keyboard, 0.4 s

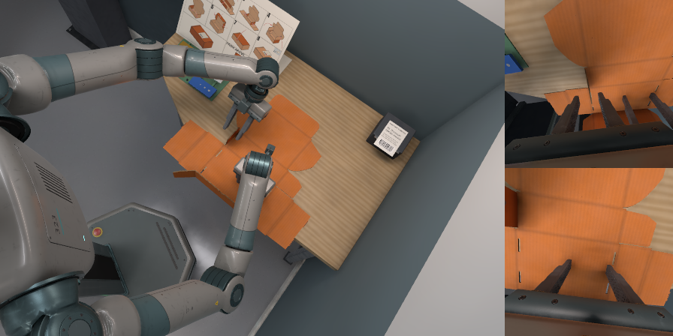R 93 1224 306, 0 100 0, 77 0 -63, 85. L 28 1156 487, -34 88 -33, 77 6 -64, 45. Base. Camera 2099, 8 95 29, 100 -8 0

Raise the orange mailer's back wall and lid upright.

L> a8 f21 s8
